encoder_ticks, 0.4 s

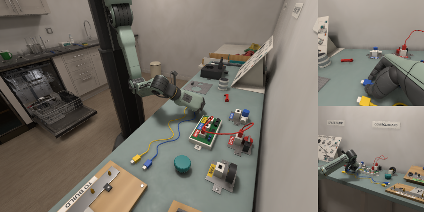R joints 5 12 107 46 -91 0, 571 161 22, -23 59 -77, 93 37 1, 5, tips 20 37 148, 21 71 150, 8 52 79, -13 49 70. Torso joints 612. Base. Camera 1008 -336 459, -72 42 -56, 54 84 -6
2100,2179,3267,2577,1015,2050,5,20,37,148,21,71,150,8,52,79,-13,49,70,612,0,0,2048

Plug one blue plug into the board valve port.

2100,2212,3301,2582,971,2012,0,22,47,145,22,62,147,8,54,75,-14,52,68,612,0,0,2048
